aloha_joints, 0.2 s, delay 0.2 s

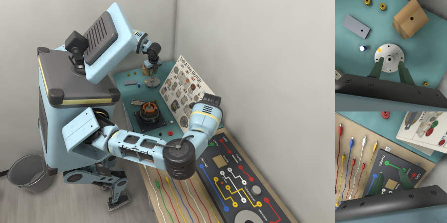R joints 139 58 -118 100 -77 84 -83, 497 -355 1013, -1 -1 -100, 86 52 -1, 42. L joints 127 38 -116 94 93 -82 -35, 533 265 942, 0 21 -98, 100 3 0, 41. Torso joints 440. Base. Camera 50 -741 1794, 35 56 -75, 86 -50 3
[2.214, 0.660, -2.017, 1.633, 1.628, -1.439, -0.611, 0.37, 2.426, 1.005, -2.053, 1.740, -1.348, 1.459, -1.450, 0.38, 0.440, 0.000, 0.000, 0.000]

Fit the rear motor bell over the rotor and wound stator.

[2.200, 0.656, -2.018, 1.630, 1.619, -1.430, -0.605, 0.37, 2.426, 1.005, -2.053, 1.740, -1.348, 1.459, -1.450, 0.38, 0.440, 0.000, 0.000, 0.000]
